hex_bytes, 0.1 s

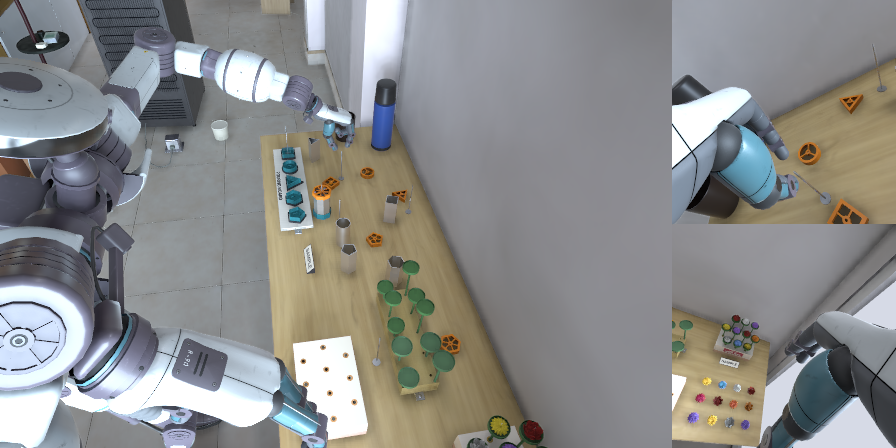R -94 484 177, 0 100 0, 99 0 -12, 119, tips 21 -14 152, 30 130 154, 6 130 155. L 22 930 1277, 10 99 3, -95 10 -31, 11, tips 21 -35 153, 23 -80 155, 8 -54 93. Base. Camera 1931, 0 72 69, 100 0 0

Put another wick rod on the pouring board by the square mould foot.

800800800800800800000800800800800800800800800800800802855800800800E8A800800800800800800800800800800800800
